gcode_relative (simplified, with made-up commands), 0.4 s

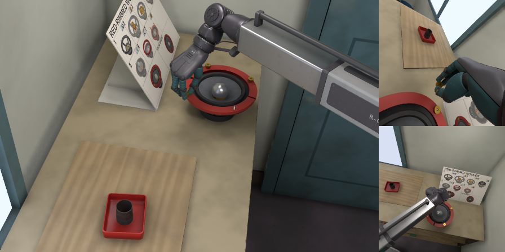R 739 -201 147, 0 -1 -100, 49 87 0, 10, tips 16 35 122, 24 60 122, 6 60 123, -8 29 67, -18 31 59. Base. Camera 383 818 1059, 23 -68 -70, -92 -37 7

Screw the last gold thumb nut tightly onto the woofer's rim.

G91 G1 X-88.7 Y-37.0 Z-0.6 A0.3 B0.3 C18.9 S0.0
